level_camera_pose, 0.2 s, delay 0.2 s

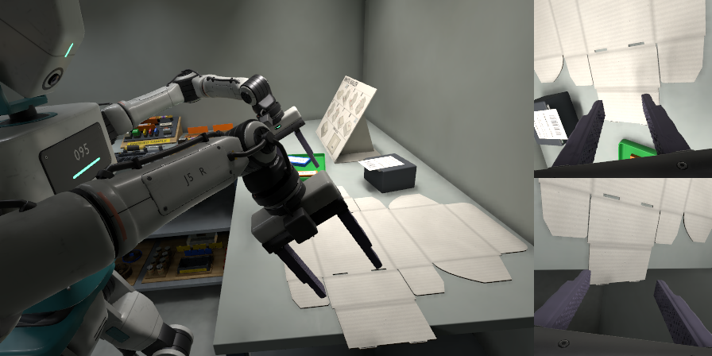R 91 350 377, 50 86 2, 86 -50 3, 88. L 76 349 803, 46 89 2, -89 46 -3, 52. Base. Camera 467, -4 42 91, 100 10 0
R523588344550586502586450503088 L519587451546589502411546497052 B500500500

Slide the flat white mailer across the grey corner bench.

R548598349560580503580440503030 L544598456553585502415553496011
